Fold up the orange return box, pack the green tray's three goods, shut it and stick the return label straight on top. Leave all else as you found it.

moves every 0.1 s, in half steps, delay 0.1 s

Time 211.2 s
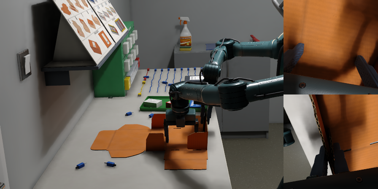C516 R556654683486599502402486511013e590592752 L532662657502598517599500489100e567596583

R494492509
R490478516500500500529
R495442519
R498416522500504500517
R496428532498518499500
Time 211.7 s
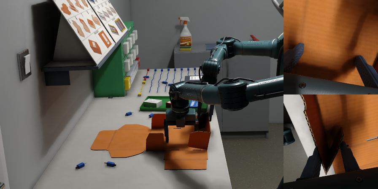C516 R556649685486599501402486511039e591589754 L532662657502598517599500489100e567596583

R487462542497532497506e518478524
R481484547497538495500e518488524
R481492547497540495506e519490522
R482496545497540497500e519498522
R480494544497540497505
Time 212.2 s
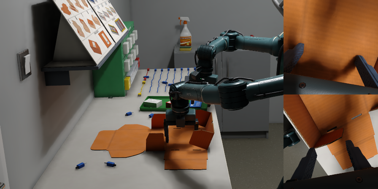C516 R553638695489599502407489536060e596584760 L532662657502598517599500489100e567596583

R480496544497540497500
R482502543497538497506
R481508540495538497500
R481514540495538497505
R481520538497540497500
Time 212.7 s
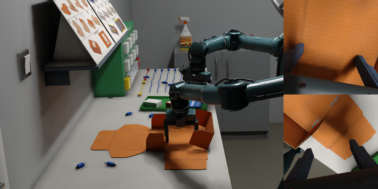C516 R549637706492600502425493566071e600584764 L532662657502598517599500489100e567596583

R482522537497540497506
R482528537497540497500
R482532535497538497506
R480532534497538497500
R481534532495538497505e503510503
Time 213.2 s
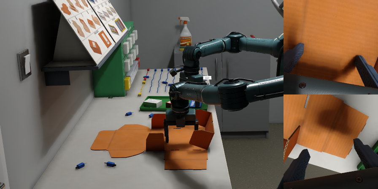C516 R545643716495600501453497588088e602588767 L532662657502598517599500489100e567596583

R484536529495538497500e503508503
R487538524497540497506
R490542516497540497500
R492544508497538497505
R495548503497538497500
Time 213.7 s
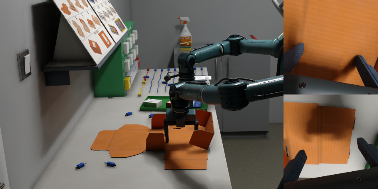C516 R541652722498600499487501599099e603591767 L532662657502598517599500489100e567596583

R498546501497536497500
R500532500497522497500
hold
R498502499500502500500
hold
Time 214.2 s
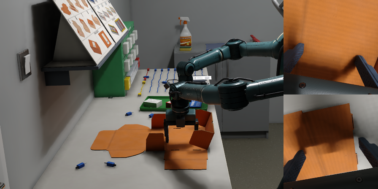C516 R541660723500600496511504599104e603595767 L532662657502598517599500489100e567596583

hold
R495514503
R496526501
R496522491
R497510481500498500500
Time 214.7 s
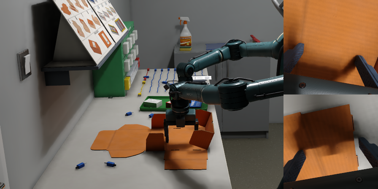C516 R541662723499600497511503599104e602596767 L532662657502598517599500489100e567596583

R497508481
R497506489
R498496491
R499484489
R497464487
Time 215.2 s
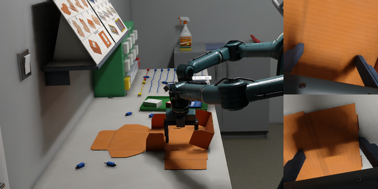C516 R541663721499600498511502599105e601596766 L532662657502599517599500489100e567596584

R496450482e494472498
R495442474
R495442465
R494448459
R495464465
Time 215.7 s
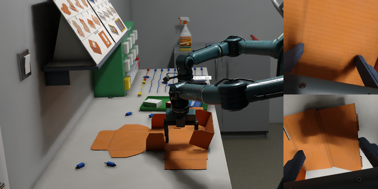C516 R540650718499600498511502599105e600591765 L532662657502599517599500489100e567596583

R498504506
R504548547
R504584555
R500592531
R498564501
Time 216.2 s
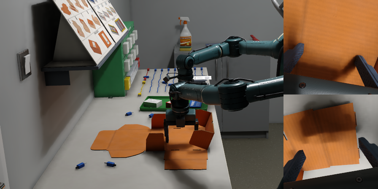C516 R541652720499600497510503599104e602593766 L532662657502598517599500489100e567596583

R497526487
R495496486
R498484491e498486499
R497462489e496476499
R496442484498500499495
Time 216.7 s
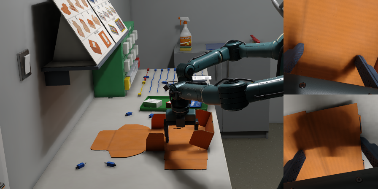C516 R541661721499600497511503599105e601596766 L532662657502599517599500489100e567596583

R496424476
R496414470498500501481
R494410461494500509500
R494414455488498515477
R492422446482498520500
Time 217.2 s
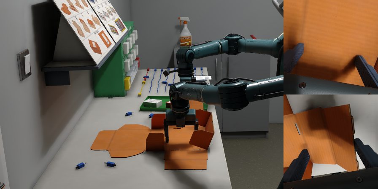C516 R540642714497600495511506599084e600588765 L532662657502598517599500489100e567596583

R491436435478498521476e507480506
R491456427477498517500
R490472421478496513480
R488492414479496509500
R486506420480496505500
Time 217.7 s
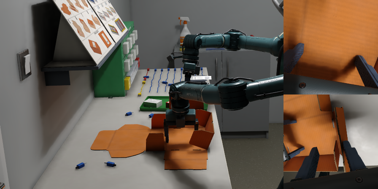C516 R539627697481595477506525597043e599585764 L532662657502598517599500489100e567595584

R492508446487498501500
R495506480
R496504499498500499500
hold
R498502508
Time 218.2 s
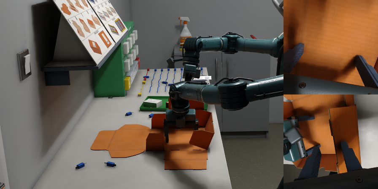C516 R537627686480593468504533594040e596587761 L532662657502598517599500489100e567595584

R501498542
R505496580
R508504600498500499500e559504557
R511512598494498500500e564506555
R509514596494498500500
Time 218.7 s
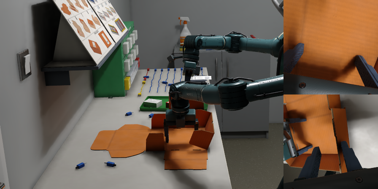C516 R539627699480592467504534594040e603588768 L532662657502598517599500489100e567596583

R505510582496500501512 L502522501
R489504518504502499500 L499504498
R472500443515502498520 L491486495499500502497
R467506400521504497500 L472478490501500504500
R475514394521504497515e414482421 L454478486500500506495
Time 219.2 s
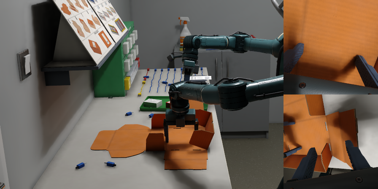C516 R538629709480593468504534594061e608589772 L531661657502599517599500489100e567595583

R483528396521504497500e420484414 L445488483498500506500
R485540403521504497515e430490413 L438494483498500508500
R485560411521504497500 L432498482498500508500e499496520
R484572423521504497514 L433500480498500508497e501496521
R483582433521504499500 L440500476498500508500
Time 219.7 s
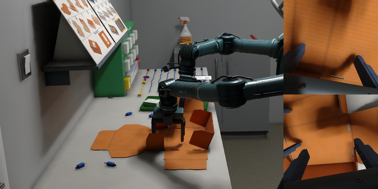C516 R533637683482598488508514599088e588586750 L517658653496599516599505489095e566594587

R485586442519504499504 L454504469498498506500
R490580460513502499500 L471502463
R494570478 L484500458
R496564491 L494500459
R499558496500500500500 L500502463
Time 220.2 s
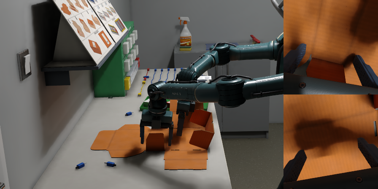C516 R529657670483598502511500599100e581594731 L506658644492599515599509490092e566594587

R501538498 L500502475
hold
L496506499
hold
hold
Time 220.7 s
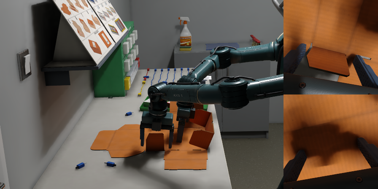C516 R529662670482598502511500599100e581597730 L506658639492599515599510490092e567594583

hold
L496504501
hold
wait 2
L507504498
L517504498
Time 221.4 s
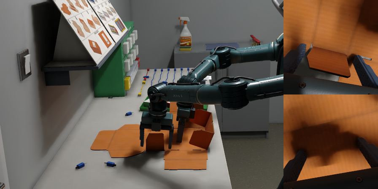C516 R529662670482598502511500599100e580597730 L506658639492599515599509490092e567595583

L519496497
L515486498
L519478497
L526472497499502496504e503480480
L534466497499502489500e502472484
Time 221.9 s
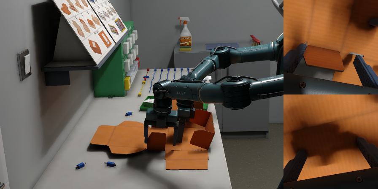C516 R529662670483598502510500599100e580597730 L510655639491598515599511490094e568593578

L538460498498500485500
L545464496498500477500
L549468495498502470500
L553478496496502470500
L555488496497502474505
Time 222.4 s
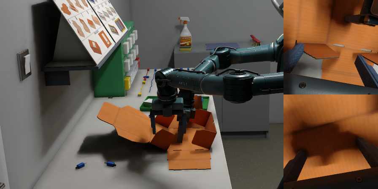C516 R530662669483598502510500599100e580597730 L521644637505599514599496490099e569587575

L553500496497500479500
L552510493498500485506
L552522493499500496500
L547532494499500504488
L530534496499500504500
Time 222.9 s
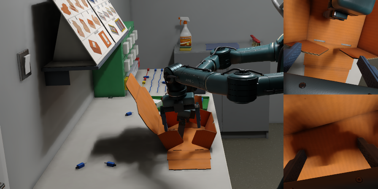C516 R530662669482598502510500599100e580597730 L533641637509599514599492490109e570586569

L509532498499500498479
L494526498500500494500
L492526500499500496486
L492528500500500500500
L492526500499500504487e501502498
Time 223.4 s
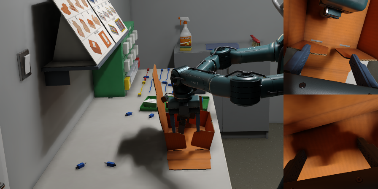C516 R530662669482598502510500599100e580597730 L534644636506599514599496490077e572587566

L492528498500500506500e501502496
L492526498500500506489
L492526498
L492522498498500499491
L492524498
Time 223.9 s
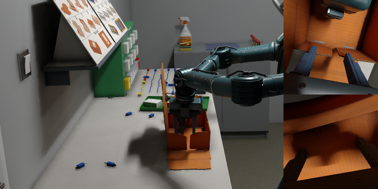C516 R530662669482598502510500599100e580597730 L533645637498599514599503490049e573586564

hold
hold
R500482506501500498485
R505436512500496500471e503464521
R506398516498494501500e507444535
R511396528494494500475e512446547
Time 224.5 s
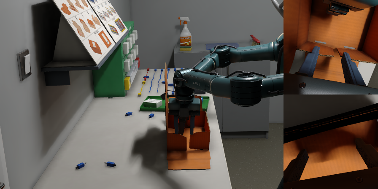C516 R530659670483599502510499600092e581594732 L533646637498599514599504490044e572586564

R514426556488496499500e528470572
R514450585484496500488e548488600
R516474602479496501500e563500610
R515480604477496500494
R515482604477496500500
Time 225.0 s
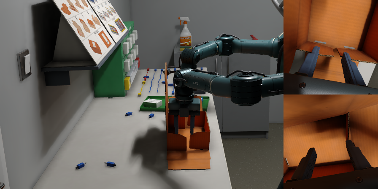C516 R534638687482598490504511599058e589587752 L533646637498599514599504490044e572586565

R515482604479496501494
R515482604479496501500
R515482604477496500495
R515488604477496500500
R514500601477496500500
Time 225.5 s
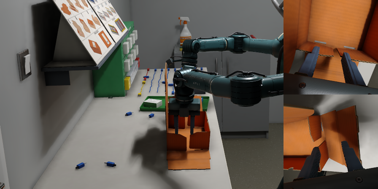C516 R539633714481593469501531595041e610590773 L533646637498599514599504490044e572586565

R508532585477496500500e556516530
R503560559477496502511e542518520
R499558504477496502500e517522507
R492534452477496502526
R489508418475494501500
